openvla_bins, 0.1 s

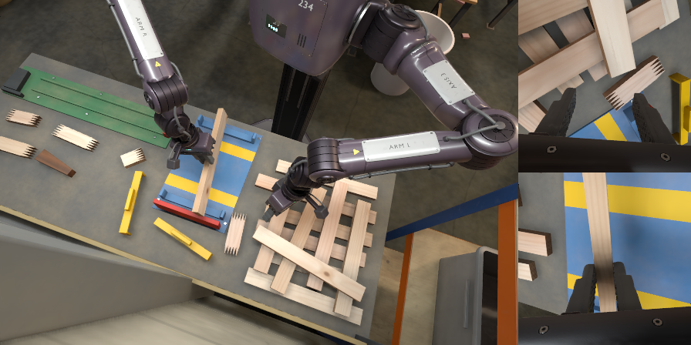R -160 -39 872, 24 42 88, -96 -5 28, 18. L 46 110 809, -31 53 79, -72 41 -55, 59. Base. Camera 933, 6 -38 -92

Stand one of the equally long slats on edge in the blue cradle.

115 121 131 132 119 141 1 133 142 123 140 130 109 138 128 128 128
